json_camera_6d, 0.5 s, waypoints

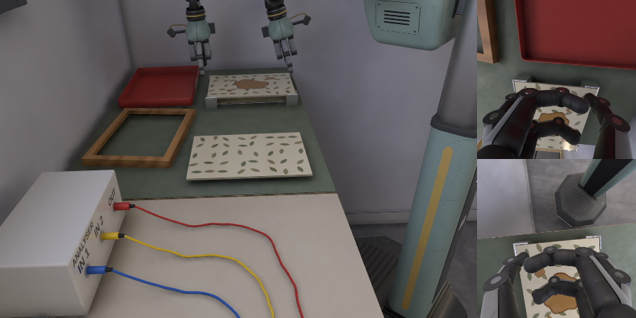R 163 -314 1257, 28 83 48, -2 50 -86, 90, tips 0 -54 145, 23 -22 97, 0 53 147, -23 -22 97. L -116 -304 1260, 9 86 50, -1 -50 87, 90, tips 0 55 145, 23 22 98, 0 -53 147, -23 22 98. Base. Camera 497, -4 -85 -52
{"right": {"position": [0.163, -0.314, 1.257], "rotation": [0.958, -0.238, -0.158, -0.017, 0.503, -0.864], "gripper": 0.090, "thumb": [0.000, -0.054, 0.145], "index": [0.023, -0.022, 0.097], "middle": [0.000, 0.053, 0.147], "ring": [-0.023, -0.022, 0.097]}, "left": {"position": [-0.116, -0.304, 1.260], "rotation": [-0.996, 0.088, 0.034, -0.015, -0.498, 0.867], "gripper": 0.090, "thumb": [0.000, 0.055, 0.145], "index": [0.023, 0.022, 0.098], "middle": [0.000, -0.053, 0.147], "ring": [-0.023, 0.022, 0.098]}, "base": [0.000, 0.000, 0.000]}

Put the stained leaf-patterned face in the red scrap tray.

{"right": {"position": [0.190, -0.263, 1.285], "rotation": [0.958, -0.238, -0.158, -0.018, 0.502, -0.864], "gripper": 0.091, "thumb": [0.000, -0.054, 0.144], "index": [0.023, -0.022, 0.097], "middle": [0.000, 0.053, 0.147], "ring": [-0.023, -0.022, 0.097]}, "left": {"position": [-0.111, -0.253, 1.292], "rotation": [-0.996, 0.088, 0.027, -0.020, -0.499, 0.867], "gripper": 0.090, "thumb": [0.000, 0.054, 0.145], "index": [0.023, 0.021, 0.097], "middle": [0.000, -0.053, 0.147], "ring": [-0.023, 0.021, 0.097]}, "base": [0.000, 0.000, 0.000]}
